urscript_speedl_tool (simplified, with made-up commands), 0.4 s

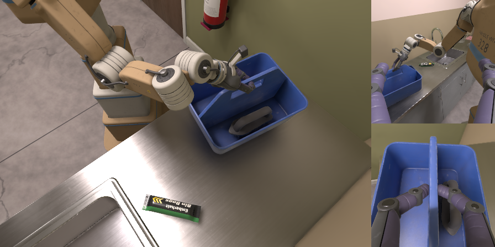R 166 558 411, 68 66 31, 42 -1 -91, 5, tips 0 -11 145, 0 11 146. L -97 272 894, -12 7 -99, -99 6 12, 126, tips 0 75 146, 0 -74 147. Camera 793, -3 90 44, 100 3 0

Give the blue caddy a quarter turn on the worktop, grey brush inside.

right: speedl(in_tool([-0.046, -0.060, -0.009, 0.33, 0.00, -0.28]), a=5)
right: rq_move(255)
right: set_thumb([0.000, 0.000, 0.000])
right: set_index([0.000, 0.000, 0.000])
left: speedl(in_tool([0.000, -0.001, 0.000, 0.00, 0.00, 0.00]), a=5)
left: rq_move(0)
left: set_thumb([0.000, 0.000, 0.000])
left: set_index([0.000, 0.000, 0.000])
